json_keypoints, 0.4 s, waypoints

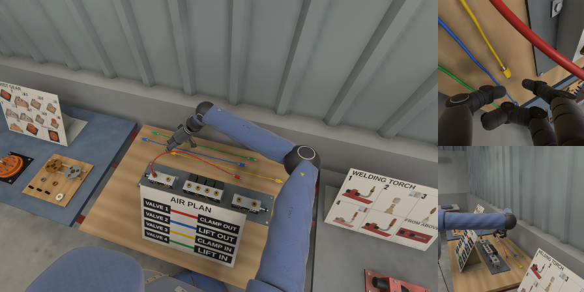R 730 326 68, -16 55 -82, -84 36 41, 1, tips 0 -20 168, 15 31 178, -15 -25 119. Base. Camera 195 -134 1063, 52 19 -84, 33 -94 -1
{"arm": {"points": [749.2, 259.1, 166.0, 738.3, 321.9, 63.9, 720.9, 329.4, 72.4], "thumb": [0.0, -20.4, 168.2], "index": [15.2, 30.9, 178.1], "middle": [-15.2, -25.2, 118.8]}, "base": [0.0, 0.0, 0.000]}

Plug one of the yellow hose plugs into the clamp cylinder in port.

{"arm": {"points": [749.1, 259.0, 154.0, 738.0, 322.0, 51.9, 720.7, 329.3, 60.4], "thumb": [0.0, -20.2, 168.2], "index": [15.2, 31.3, 178.2], "middle": [-15.2, -25.3, 118.7]}}
